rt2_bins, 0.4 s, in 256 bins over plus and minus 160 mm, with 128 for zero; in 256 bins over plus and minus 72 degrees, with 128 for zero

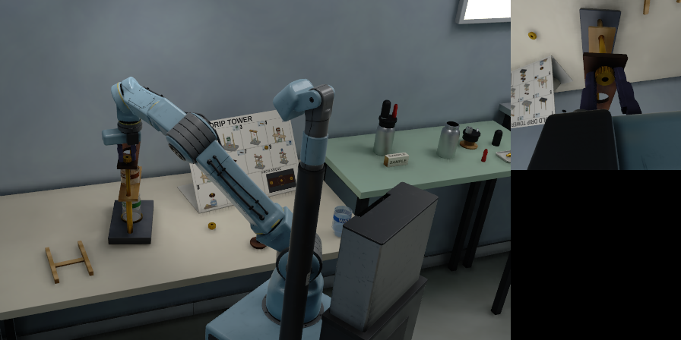R 632 66 297, 1 -2 -100, 48 88 -1, 24. Base. Camera -627 1089 1159, 54 -69 -49, -76 -64 6

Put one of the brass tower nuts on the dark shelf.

0 128 128 128 128 128 129 133 128 128 128
